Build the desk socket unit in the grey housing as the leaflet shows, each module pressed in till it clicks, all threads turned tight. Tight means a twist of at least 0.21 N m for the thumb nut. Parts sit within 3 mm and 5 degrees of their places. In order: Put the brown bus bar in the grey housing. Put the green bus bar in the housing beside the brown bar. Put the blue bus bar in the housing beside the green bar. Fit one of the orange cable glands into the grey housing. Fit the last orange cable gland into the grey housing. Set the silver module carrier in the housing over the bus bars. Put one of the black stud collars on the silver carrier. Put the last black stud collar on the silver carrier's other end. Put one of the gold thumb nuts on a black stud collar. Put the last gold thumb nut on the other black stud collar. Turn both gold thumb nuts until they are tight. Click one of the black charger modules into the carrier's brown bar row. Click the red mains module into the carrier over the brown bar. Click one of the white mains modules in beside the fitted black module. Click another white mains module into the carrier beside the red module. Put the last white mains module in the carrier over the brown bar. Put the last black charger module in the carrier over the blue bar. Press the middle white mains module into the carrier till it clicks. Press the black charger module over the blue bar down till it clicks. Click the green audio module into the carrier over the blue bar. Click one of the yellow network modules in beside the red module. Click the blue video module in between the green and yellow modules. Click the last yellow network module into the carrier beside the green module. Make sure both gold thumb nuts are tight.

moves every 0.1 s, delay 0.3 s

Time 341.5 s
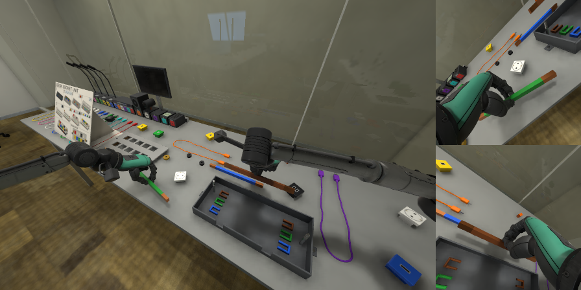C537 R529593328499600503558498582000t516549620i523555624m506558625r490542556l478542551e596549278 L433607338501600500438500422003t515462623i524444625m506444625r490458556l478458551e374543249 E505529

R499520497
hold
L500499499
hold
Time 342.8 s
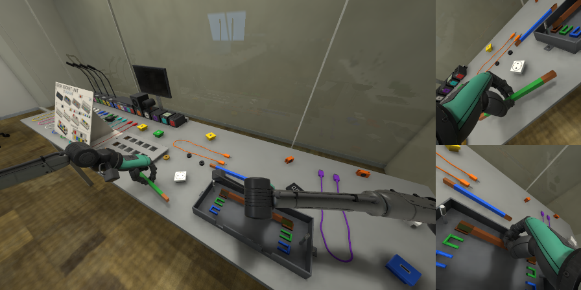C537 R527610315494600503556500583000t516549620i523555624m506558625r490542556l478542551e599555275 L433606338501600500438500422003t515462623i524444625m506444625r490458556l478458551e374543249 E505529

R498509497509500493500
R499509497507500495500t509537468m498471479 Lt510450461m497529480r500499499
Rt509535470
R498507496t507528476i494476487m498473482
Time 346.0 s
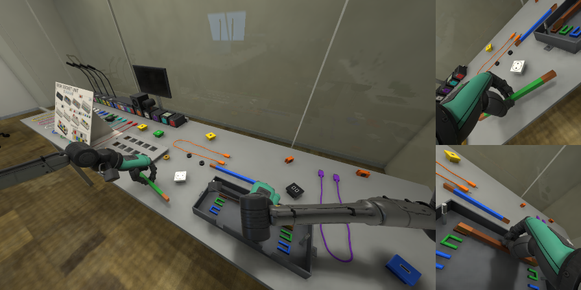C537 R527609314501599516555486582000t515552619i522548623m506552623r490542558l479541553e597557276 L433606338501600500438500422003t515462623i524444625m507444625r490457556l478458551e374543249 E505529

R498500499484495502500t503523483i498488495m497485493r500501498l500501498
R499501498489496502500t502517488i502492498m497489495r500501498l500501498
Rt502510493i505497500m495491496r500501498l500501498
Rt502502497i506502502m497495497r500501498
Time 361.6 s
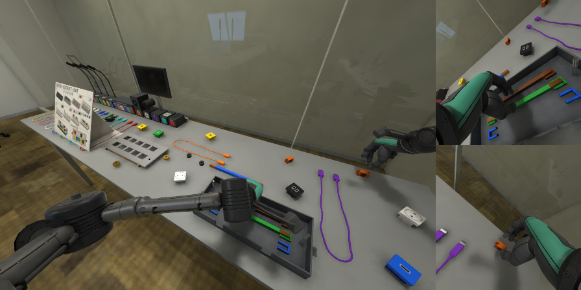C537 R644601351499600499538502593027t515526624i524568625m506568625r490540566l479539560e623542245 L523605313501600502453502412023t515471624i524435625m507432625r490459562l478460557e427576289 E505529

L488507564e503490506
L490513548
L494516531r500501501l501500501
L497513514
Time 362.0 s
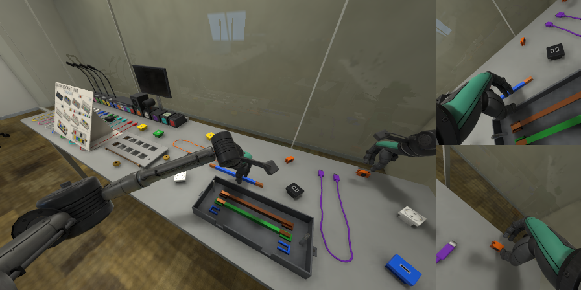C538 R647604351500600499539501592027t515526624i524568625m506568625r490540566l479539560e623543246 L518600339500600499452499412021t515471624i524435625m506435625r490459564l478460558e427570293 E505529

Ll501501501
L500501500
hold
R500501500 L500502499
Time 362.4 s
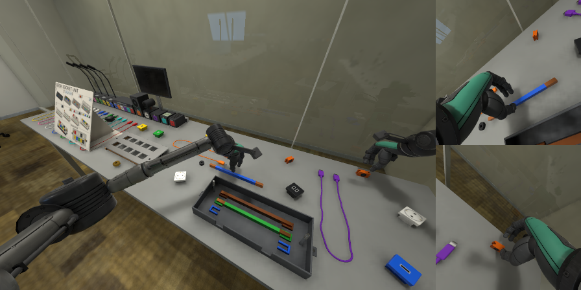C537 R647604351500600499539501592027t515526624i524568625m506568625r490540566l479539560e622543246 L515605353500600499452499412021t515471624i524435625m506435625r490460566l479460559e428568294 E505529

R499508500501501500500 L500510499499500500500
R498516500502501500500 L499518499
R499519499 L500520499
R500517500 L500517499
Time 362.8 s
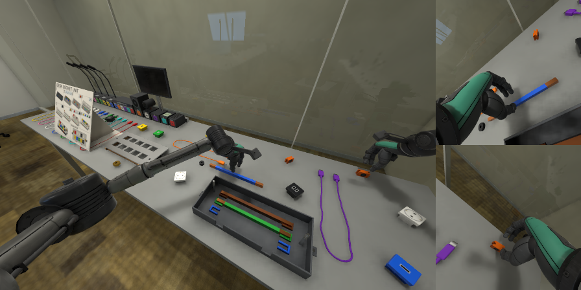C537 R647604351500600499539501592027t515526624i524568625m506568625r490540566l479539560e622543247 L515606353500600500452500412021t515471624i524435625m506435625r490460566l479461560e428569294 E505529

R500512500 L500512499
R499508500t500501500i500497500m500498500 L500508500t500497500i500502500m500502500
R499504499t500507500i500495500m500492500 L500504500t500495500i500504500m500505500
Rt500510501i500495500m500490501 Li500504500
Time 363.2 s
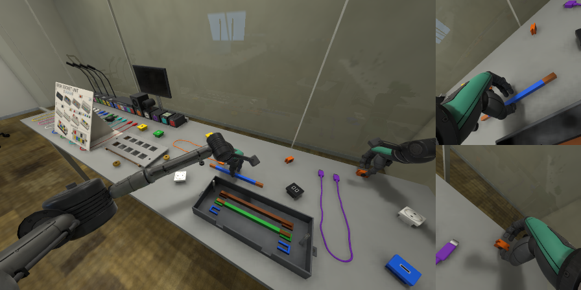C537 R647611351500600500540500592027t515526624i524568625m506568625r490540566l479539560e622545247 L515613353500600499452499412021t515471624i524435625m506435625r490460566l479461560e428572292 E505529

R500501500t500506500i500495500m500496500 L500500500t500496500i500505500m500505500
Rt500504500i500495500m500497500 Lt500496500i500505500m500505500
Rt501511496i499494498m500494497 Lt500496500i500505500m500505500
Rt504533484i497484493m499483491r500500498l500500498 Lt500496500i500505500m500501500
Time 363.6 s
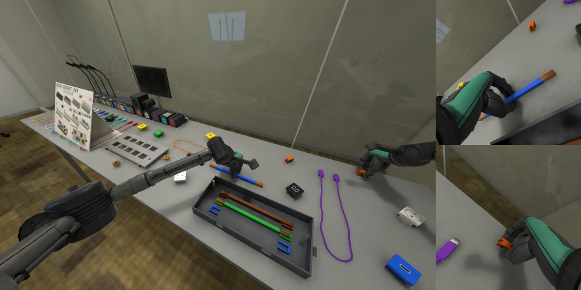C537 R646614351500600500540500592016t515531624i524564625m506561625r490540566l479539560e622546247 L515615353500600499452499412014t515467624i524439625m506439625r490460566l479461560e428572292 E505529

Rt508549467i495475487m498474484r500500497 Lt501488496i499505498m499505497l500500499
R500498500t508549467i495474487m498474484l501500497 L499499499t504465482i496516492m499516491r500500498l500500498
R500490500t508549465i495473486m498472483r500500497 L499492500t509449463i494526485m498525483r500500497l500500497
R500482500t507547467i495474487m498473484r500500497l501501497 L500483500t510448458i494529483m497528481r500500497l501500497
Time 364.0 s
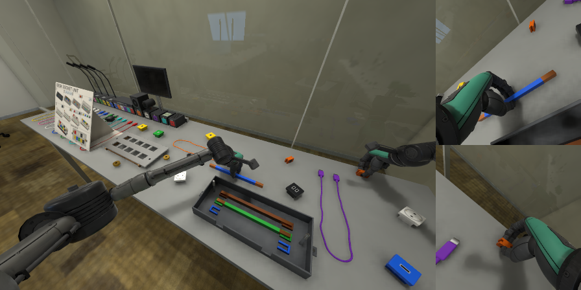C537 R646614351500600500540500592011t516534624i524561625m506559625r490540565l479539559e622546247 L515615353500600499452499412007t515465625i524443626m507443626r490460566l479461560e428572292 E505529

R500478499t506543472i495476489m498475486 L500477500t510448458i494531482m495529480r500500497
R500480499t505538478i497479491m498479488r500500497l500500498 L500478500m497530480r500500497l501499497
R500488499t504533482i496482492m499481490l500500498 L500486500t510449459r500500497
Rt503528487i494487495m498484492r500501497l500500498 Lr500500497l500500498
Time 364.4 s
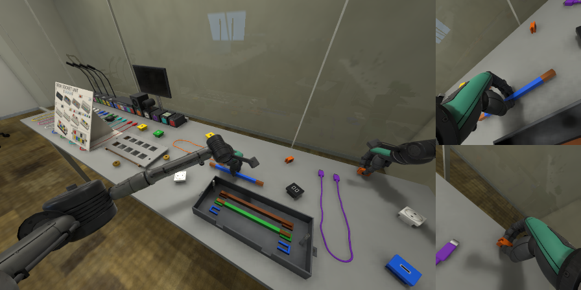C538 R646610351500600500540500592009t516536623i523561625m506560625r490540562l479539556e622545246 L515613353500600499452499412003t515461623i523443625m507443625r490460563l479461557e428572292 E505529

R500499500t503524490i496489496m497486493l500501498 Lr500500497l500500498
Rt503522491i498489496
Rt503526489i498487495m499485493r499501499l500501499
Rt504531485i497485494m498483491r499501499l500501499 Lr499499499l500499499
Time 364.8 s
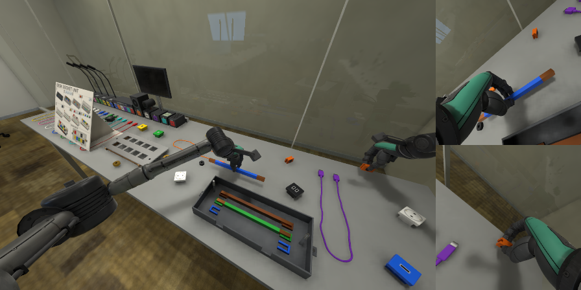C537 R646605351500600500540500592010t515535623i524560625m508560625r491540559l479540553e623544246 L515607353500600499452499412003t515461623i523443625m506443625r491460560l479460554e428570293 E505529

Rt505536481i497482492m498480489 L500498499
Rt506539478i497480491m499479488r500501499
Rt506542475i496478490m499478487 Lr500499499l500499499
Rr500501499
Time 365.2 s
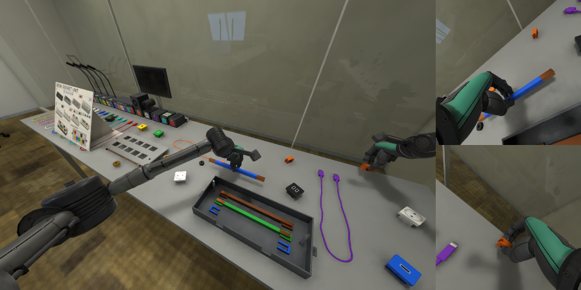C537 R647605351500600500540500592010t515535624i524561625m505559625r490542557l478541552e623544246 L515607353500600499452499412003t515461623i523443625m506443625r490460558l479460552e428570293 E505529

Rt505540477i497480491m496478488
Rt503540476i502478490 Lr500498499
Rt503542475i501477490m498479488 L499491499
Rt502541476i497480491 L499477497e497490504
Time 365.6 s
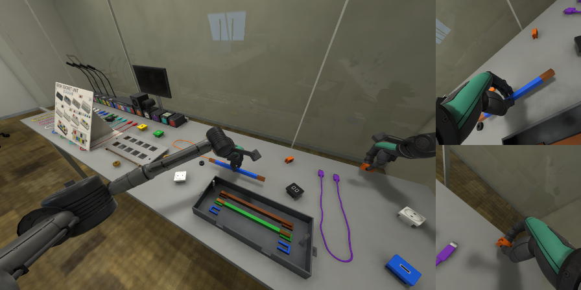C537 R647605351500600500540500592009t517535623i518560625m507558624r490542556l478542551e623544246 L515607353500600499452499412003t515461623i523443625m506443625r490459557l478459551e428570293 E505529

Rt505537481i491488495m497480489 L501466484501501499500e494488504
Rt507530486i492492496m498483491 L503463464e490491501
Rt506523490i495493497m498486493 L504472446501501499500e488499497
Rt505521492i497493497m498487494 L504485435502501499500e488505494
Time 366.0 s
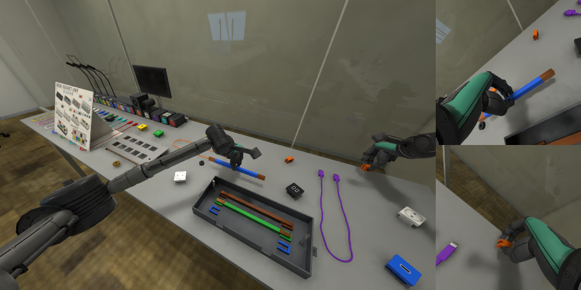C538 R646605351500600500540500592009t512535623i529557624m507560626r490543556l478542551e623544246 L515603352500600499452499412003t515461623i523443625m506443625r490458556l478459551e428568294 E505529

Rt504525489i498488495m500485492 L504500430502501499500e490511491
Rt505536481i497480492m500479488 L504508429502501499500e494515490
Rt506542475i496477490m499476486 L504518434501501499500e497518489
Rt508547469i495474488m499474484 L504530440501501499500t509449460i493532481m497530479e498521487
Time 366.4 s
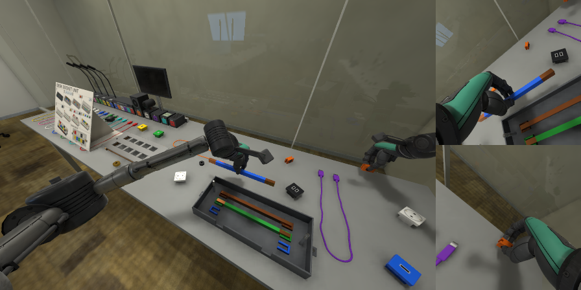C537 R646605351500600500540500592011t515535623i524561625m505560625r490543556l478542551e623544246 L516592334502600502451502413003t515461623i523443625m506443625r490457556l478459551e423567293 E505529

Rt508547468 L503536455
Rt507546469i496475488 L502535474
Rt506544472i497476488m498476485 L501525490
Rt504541476i498477490m498478487 L500512497
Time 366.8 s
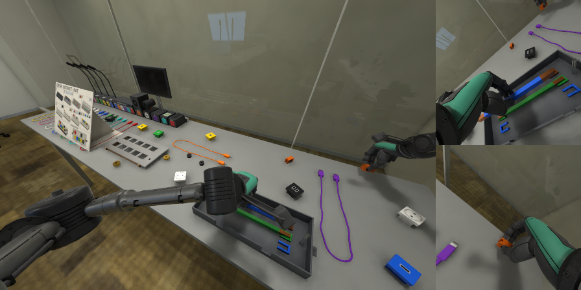C537 R646605351500600500540500592009t516535623i524560625m506559625r490543556l478542551e623544246 L518599308503600505450506414003t515461623i524443625m506443625r490457556l478459551e421574288 E505529

Rt503539478i497479491m498479488
Rt503536481i495483493m498481489
Rt502532485i495485494m498483491
Rt501527488i497487495m498485492 L500501500501499499500
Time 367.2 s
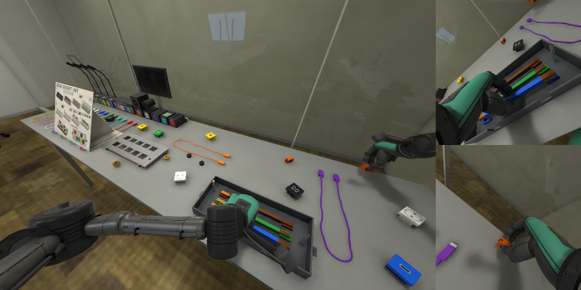C537 R647605351500600500540500592009t517535623i526560625m507559625r490543556l478542551e623544246 L519610301503600505449506414003t515461623i524443625m507443625r490457556l478459551e420579284 E505529

L501503500502498499500
Rt500527489i499488496 L501506500502498500500
Rt501531485i498486494m497483491 L501507500
Rt502536481i498483493m497481489 L500508500
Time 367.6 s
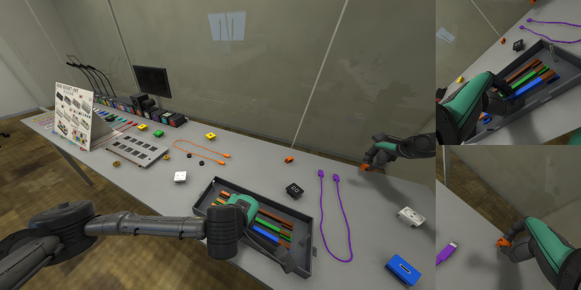C537 R647605351500600500540500592010t517534624i523560625m509559625r490543556l478542551e623544246 L519610301504600506450507414003t515461623i524443625m507443625r490457556l478459551e420579284 E505529

L500508500
Rt504540478i497481492m498479488 L500506500
Rt504540477i496482492m497478487
Rt504540478m497479488
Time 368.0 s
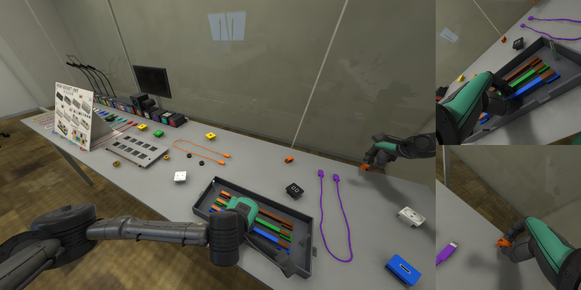C537 R647605351500600500540500592010t516534624i523560625m507559625r490543556l478542551e623544246 L519613301503600507451508413003t515461623i524443625m507443625r490457556l478459551e421581283 E505529

Rt503538479m499480488
hold
R496494498500497500500 L499501500t504470485i496517492m498517491
R489485494500492500500 Lt499500500i500501500m500501500
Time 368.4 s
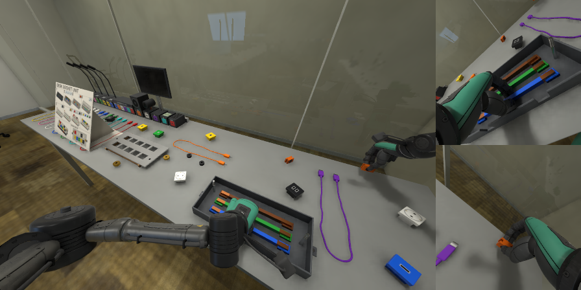C537 R647605351500600500540500592010t516535623i522560625m505558625r490543556l478542551e623544246 L519615301504600508451508413003t515461623i524443625m507443625r490457556l478459551e420581283 E505529

R477480486500483500500 L500500500t500501500i501499500m500499500
R461484477500471500500 Lt500501500i501498500m499498500
R450491471500462500500t502537480i499482492m499481489 Lt500500499m500498499
R445495468500458501500 Lt500501499i500498500m500497500
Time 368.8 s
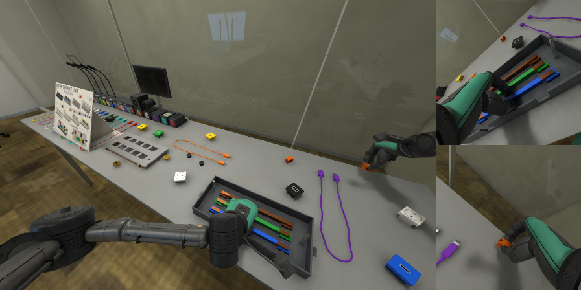C537 R645603350500600500536500593010t516535623i522560625m506558625r490543556l478542551e623543244 L519615301504600508451508413004t515462624i522443625m508443625r490457556l478459551e420581283 E505529

R445497468500457501500 L500499500t500506500i500494500m500493500r500500503l500500502
R444497468500457501500i497484493 L500498500t500508501i500495500m499492501r500501504l500501503
R444498468499457501500 L499490500t500508501i500498500m499491501r500503504l501502506
R444498468499457501500 L498479500498500501500t500508501m499494501r500502505e502492508
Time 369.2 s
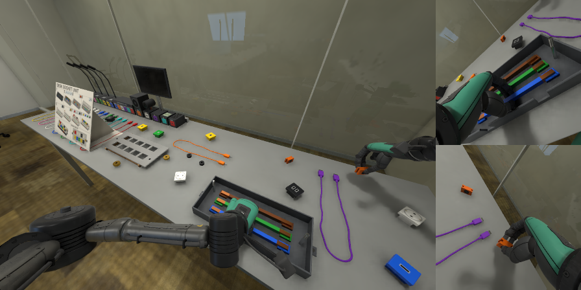C537 R626598340500600501489499599010t514535623i524560625m503558625r490543556l478542551e627541232 L519615301504600508451508413008t515464623i524440626m507442625r490457556l478459551e420581283 E505529

R444497468499457501500 L491464503497499501500t500506501m500499500r500500504l500500503e499486511
R444497468500457501500 L479453508497497502500t500501501m500503500r500500504l500500502e492481511
R443497468499457501500 L465453513497495502500t500497500l500500502e479478505
R444497468499457501500 L453459517497493501500m500503500r500500502e467477498
